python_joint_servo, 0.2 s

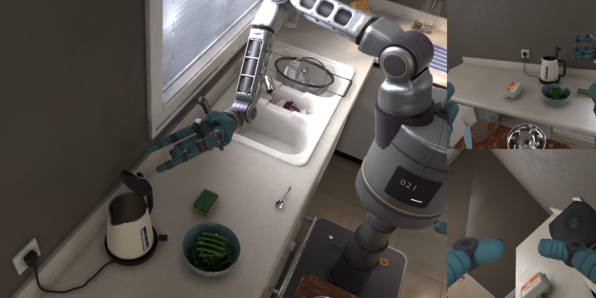R joints 109 64 45 115 -83 -60 116, 536 -697 363, 98 -17 13, -4 -73 -69, 44, tips 0 -38 208, 37 163 207, 0 35 211, -37 156 214. L joints 29 38 0 122 76 71 -80, 609 95 478, 36 -93 -7, -93 -36 -5, 202, tips 0 120 232, 37 -117 234, 0 -117 234, -37 -117 234. Torso joints 409. Camera 1374 -237 1342, -66 -26 -70, -45 89 10
right.servo_j([1.904, 1.119, 0.785, 2.007, -1.443, -1.047, 2.031])
right.gripper.move(0.044)
right.move_thumb(0.000, -0.038, 0.208)
right.move_index(0.037, 0.163, 0.207)
right.move_middle(0.000, 0.035, 0.211)
right.move_ring(-0.037, 0.156, 0.214)
left.servo_j([0.513, 0.668, -0.004, 2.133, 1.328, 1.242, -1.396])
left.gripper.move(0.202)
left.move_thumb(0.000, 0.120, 0.232)
left.move_index(0.037, -0.117, 0.234)
left.move_middle(0.000, -0.117, 0.234)
left.move_ring(-0.037, -0.117, 0.234)
torso.move(0.409)

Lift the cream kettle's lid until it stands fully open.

right.servo_j([1.911, 1.120, 0.786, 2.006, -1.473, -1.059, 2.048])
right.move_index(0.037, 0.165, 0.206)
right.move_middle(0.000, 0.034, 0.211)
right.move_ring(-0.037, 0.167, 0.205)
left.servo_j([0.512, 0.665, -0.004, 2.134, 1.330, 1.240, -1.396])
torso.move(0.408)
